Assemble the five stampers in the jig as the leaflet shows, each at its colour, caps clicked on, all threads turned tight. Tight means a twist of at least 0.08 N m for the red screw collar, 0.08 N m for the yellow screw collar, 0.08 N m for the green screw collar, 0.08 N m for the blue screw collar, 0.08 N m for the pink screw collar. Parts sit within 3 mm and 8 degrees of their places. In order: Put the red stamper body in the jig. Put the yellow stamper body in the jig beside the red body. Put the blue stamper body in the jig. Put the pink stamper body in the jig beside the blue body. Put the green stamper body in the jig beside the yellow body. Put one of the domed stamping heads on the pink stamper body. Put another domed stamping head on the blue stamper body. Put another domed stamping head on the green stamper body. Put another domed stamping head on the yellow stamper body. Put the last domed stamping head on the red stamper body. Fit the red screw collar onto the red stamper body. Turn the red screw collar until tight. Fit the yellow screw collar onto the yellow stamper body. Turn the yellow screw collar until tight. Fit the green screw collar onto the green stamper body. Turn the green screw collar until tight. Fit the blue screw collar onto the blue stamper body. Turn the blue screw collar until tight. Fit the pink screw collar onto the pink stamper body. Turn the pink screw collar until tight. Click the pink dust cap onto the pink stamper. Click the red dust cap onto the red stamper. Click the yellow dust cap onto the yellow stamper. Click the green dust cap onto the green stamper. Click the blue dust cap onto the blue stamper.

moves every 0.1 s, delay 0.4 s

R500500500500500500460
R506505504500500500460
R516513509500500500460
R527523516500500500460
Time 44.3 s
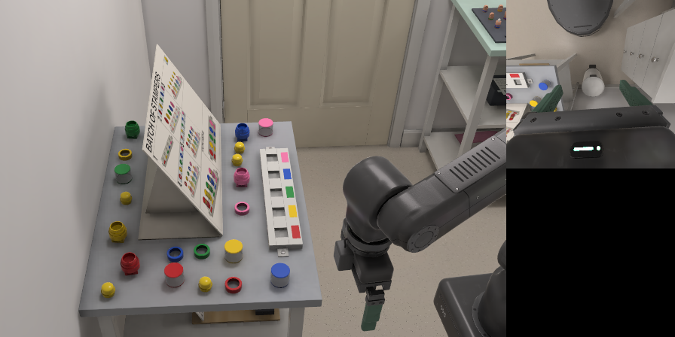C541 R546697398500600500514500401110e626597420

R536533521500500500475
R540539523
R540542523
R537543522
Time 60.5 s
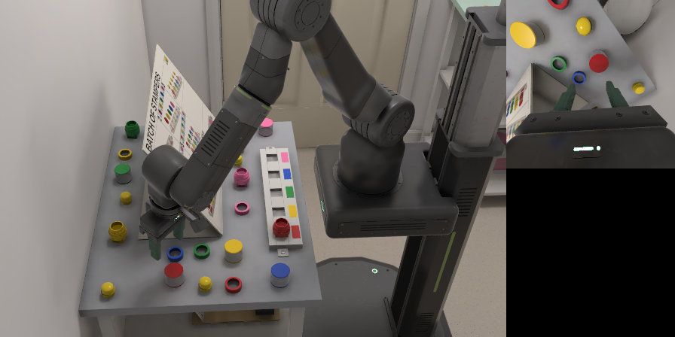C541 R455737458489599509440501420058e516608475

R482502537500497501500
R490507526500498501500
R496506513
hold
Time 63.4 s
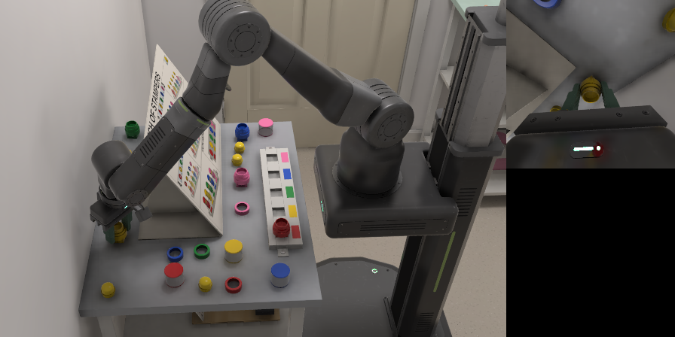C541 R427749479487599510441500419038e495622483

R525485465499465498500
R532488466499458497500
R537490471499454497500
R540491476500452498500
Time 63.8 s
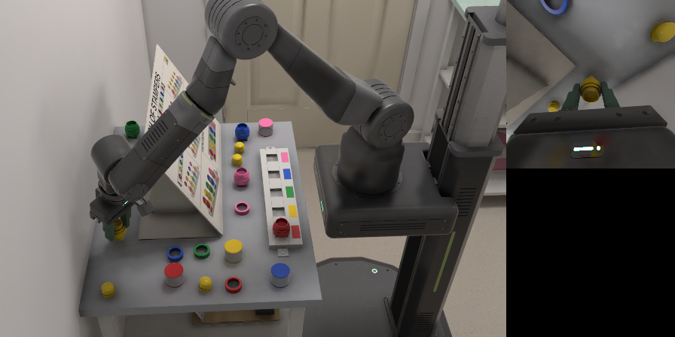C541 R429744475486599508451500413038e499618482

R543491481500452498500
R546491486500451498500
R550492495500451499500
R554493505500452500500
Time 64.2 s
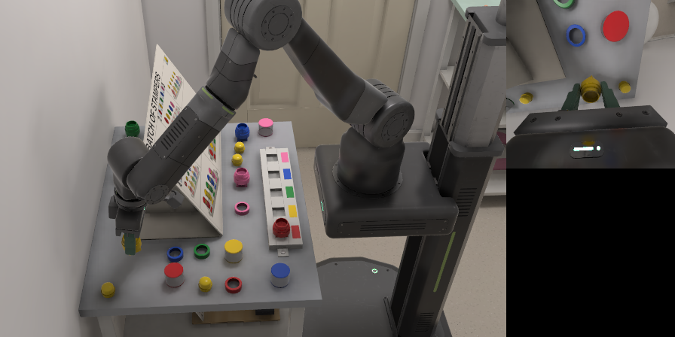C541 R441738461487599499507500400038e509612479

R555494516500453500500
R554495525499454500500
R550498533498457500500
R547500539498459500500
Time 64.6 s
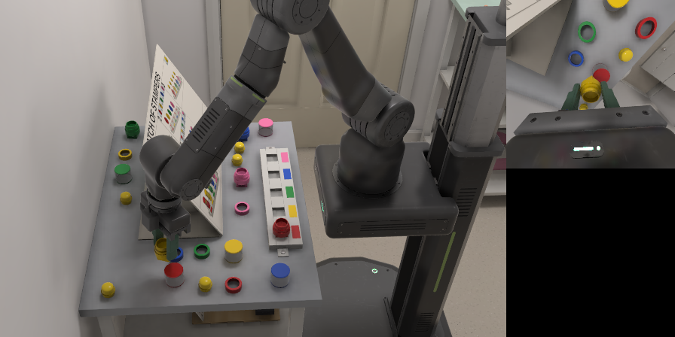C541 R461735455492599492571500430038e520604479

R545501542499459499500
R544502544499459499500
R543504544498459499500
R542506543499459499500
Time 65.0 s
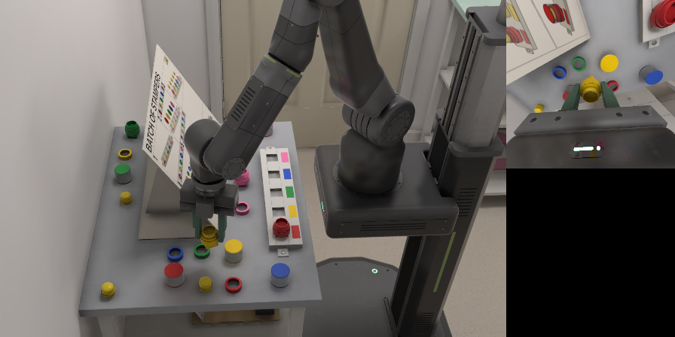C541 R483733464498599487599500489038e530596486

R540510538499462499500
R536514532499466499500
R527516522500475499500
R518515512500484499500
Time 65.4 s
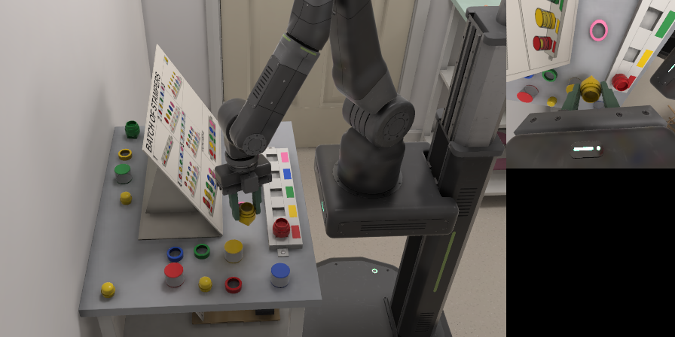C541 R502735483507599486588500547038e535592495

R509509505500492500500
hold
hold
R500500500
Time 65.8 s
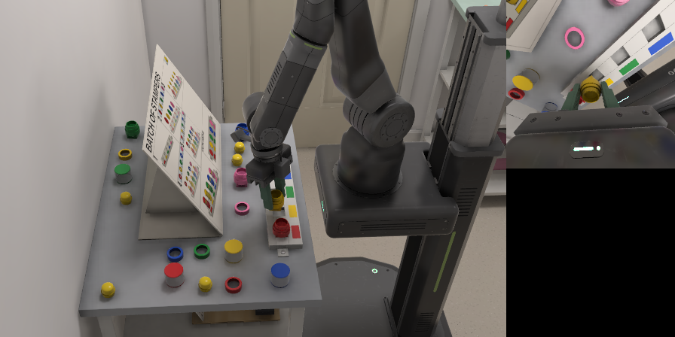C541 R517740496514599490556500583038e532592497

hold
R499504501
R497507502500499500500
R497507502
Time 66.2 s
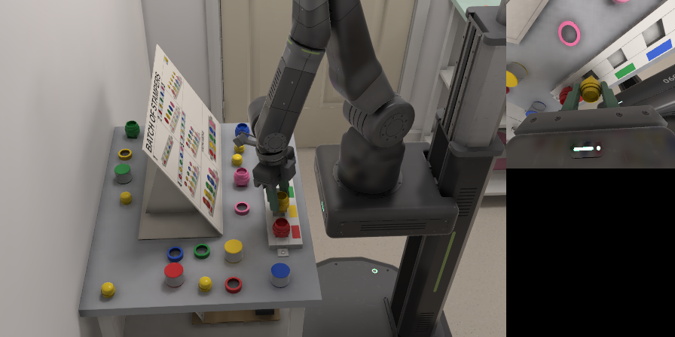C541 R519742498515599491550500586038e529594495

R499505501
R501506501
R501506501
R500505500
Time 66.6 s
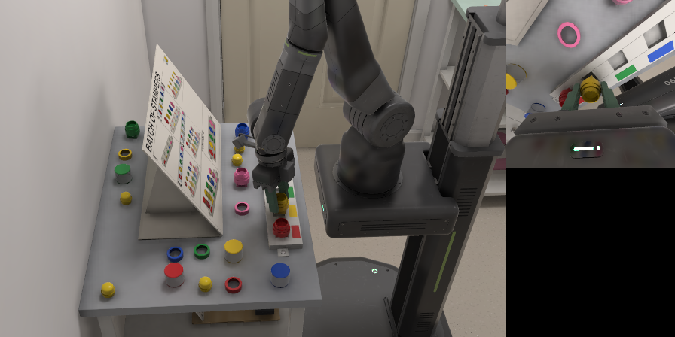C541 R518744498515598491550500587038e527595494

R500504500
hold
hold
hold
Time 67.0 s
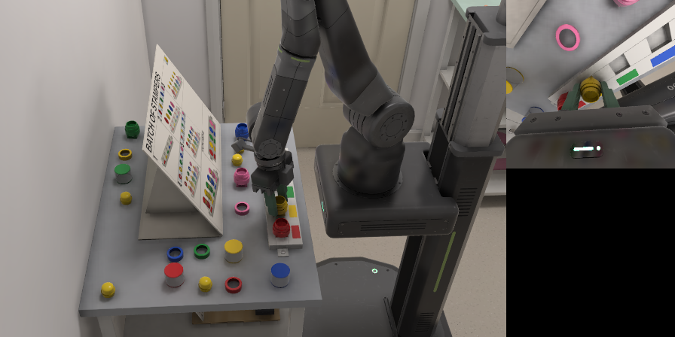C541 R518747498515598491550500587038e523597493

R501500500500500500513
hold
hold
R500500501
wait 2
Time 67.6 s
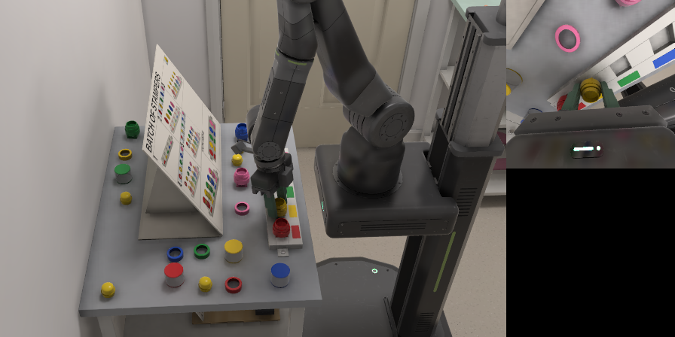C541 R518748498515598491550500587038e521598492

R501498500
R500487501
R500476503500500500507
R497473515500502501500
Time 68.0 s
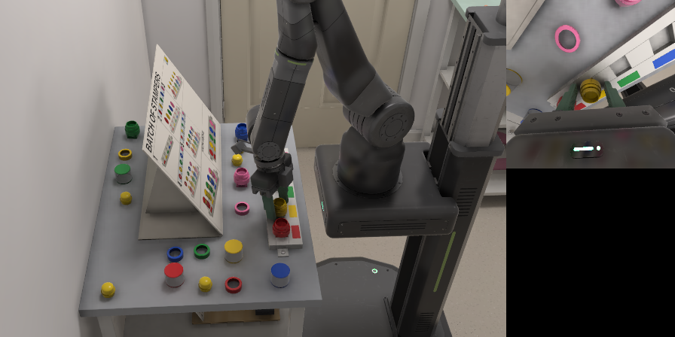C541 R518748498515598491550500587051e521598492

R492475529501503501500
R487481545501505501500
R484487555501506501500
R482492560501507501500
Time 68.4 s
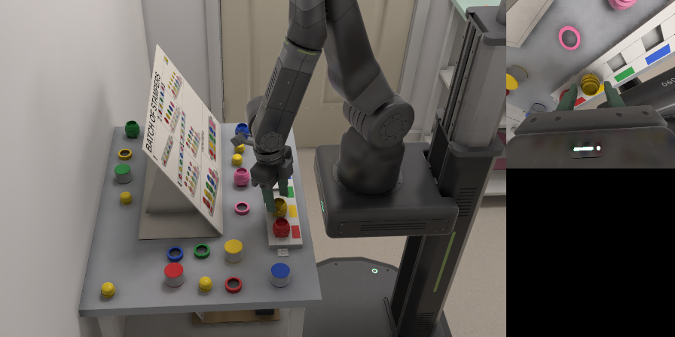C541 R518741499515599491550500587051e528594496

R482494562502507502500
R482496562502507502500
R483498562502507502500
R482499562502507501500
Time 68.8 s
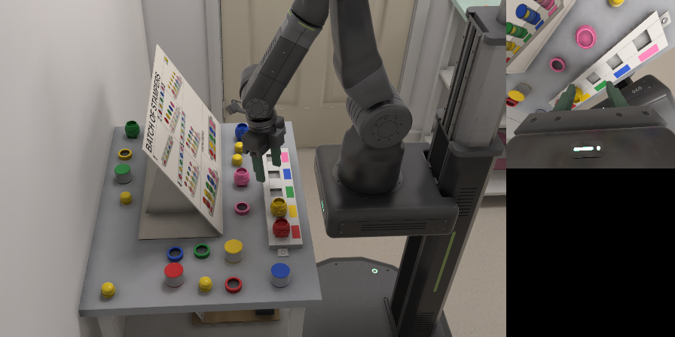C541 R512734519513599491556500583058e535589510

R482501561503506501500
R483505558503506502500
R486509551502506502500
R490514537501504501500
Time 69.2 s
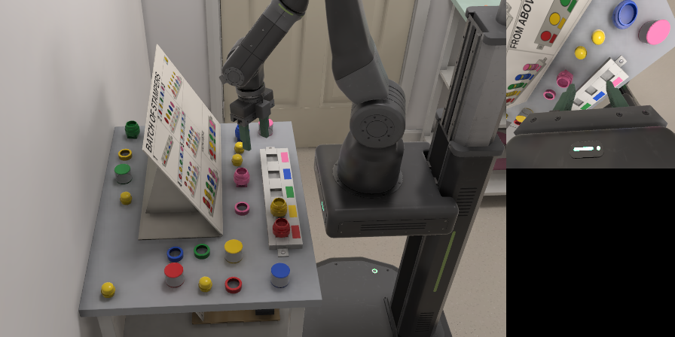C541 R504732545509599491565501576058e532591524

R494516522501502500500
R497511510
hold
R500500499501500501500
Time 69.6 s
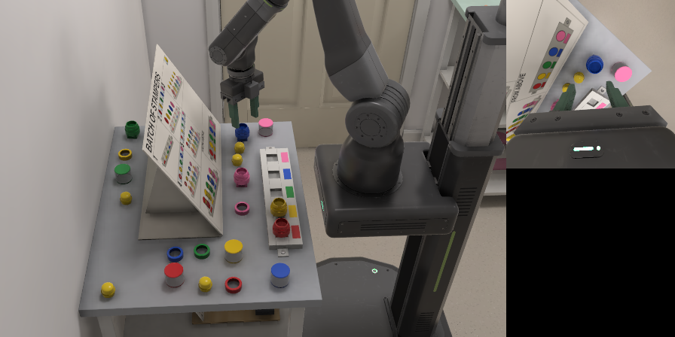C541 R497735568506600493571501570058e526595538

hold
hold
hold
hold
